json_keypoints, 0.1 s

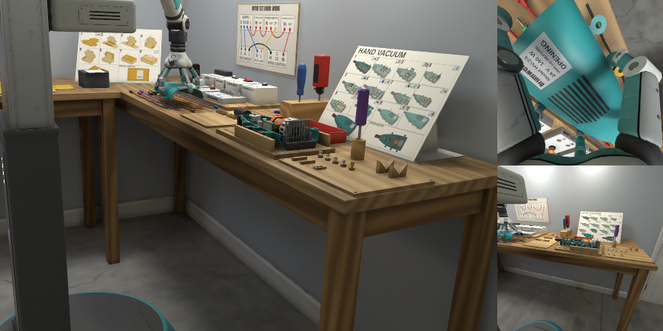R 495 486 907, 0 1 -100, -3 100 1, 158, tips 0 -119 127, 67 -18 147, 57 81 142, -57 80 142, -66 -19 147. Base. Camera -216 -1405 1179, 46 84 -27, 88 -47 4
{"arm": {"points": [494.6, 485.6, 1026.8, 497.6, 397.2, 906.4, 492.7, 575.2, 907.3], "thumb": [0.0, -118.7, 126.7], "index": [67.3, -18.2, 146.8], "middle": [57.5, 80.5, 142.2], "ring": [-57.2, 79.9, 141.7], "little": [-66.5, -19.2, 146.7]}, "base": [0.0, 0.0, 0.000]}

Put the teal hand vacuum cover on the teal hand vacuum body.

{"arm": {"points": [498.9, 428.9, 1039.0, 501.6, 340.0, 918.9, 496.7, 518.0, 919.1], "thumb": [0.0, -118.6, 126.6], "index": [50.3, -18.6, 146.9], "middle": [42.5, 74.5, 147.2], "ring": [-43.3, 74.8, 146.8], "little": [-49.2, -17.6, 146.7]}}
